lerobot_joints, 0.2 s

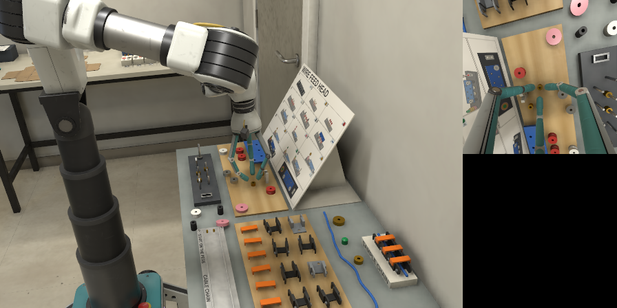R joints 78 26 -116 112 62 -69 -43, 466 -32 41, 7 -5 -100, -75 66 -8, 25, tips 0 -19 200, 17 9 200, -17 9 200. Torso joints 485. Camera 279 -1098 715, 11 87 -49, 99 -15 -5
{"j1.pos": 77.8, "j2.pos": 25.8, "j3.pos": -116.2, "j4.pos": 111.7, "j5.pos": 62.1, "j6.pos": -69.1, "j7.pos": -43.4, "grip.pos": 14, "thumb_x.pos": 0.0, "thumb_y.pos": -18.8, "thumb_z.pos": 199.5, "index_x.pos": 16.5, "index_y.pos": 9.2, "index_z.pos": 199.7, "middle_x.pos": -16.9, "middle_y.pos": 9.5, "middle_z.pos": 199.6, "t1.pos": 485.0}

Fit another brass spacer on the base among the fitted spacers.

{"j1.pos": 77.5, "j2.pos": 26.8, "j3.pos": -114.6, "j4.pos": 109.8, "j5.pos": 66.9, "j6.pos": -66.6, "j7.pos": -47.9, "grip.pos": 15, "thumb_x.pos": 0.0, "thumb_y.pos": -18.8, "thumb_z.pos": 199.5, "index_x.pos": 16.8, "index_y.pos": 9.2, "index_z.pos": 199.8, "middle_x.pos": -17.1, "middle_y.pos": 9.8, "middle_z.pos": 199.4, "t1.pos": 485.0}
